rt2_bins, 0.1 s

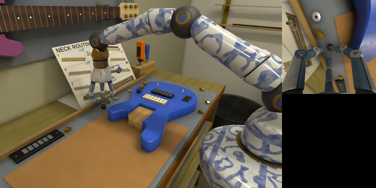R 677 41 61, 2 0 -100, -69 72 -2, 35, tips 0 -25 147, 22 13 146, -22 13 147. Base. Camera 139 558 459, 49 -75 -45, -83 -56 3

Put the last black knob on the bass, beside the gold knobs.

0 128 128 127 129 129 128 192 128 128 128 128 128 128 128 128 128 128 128 128
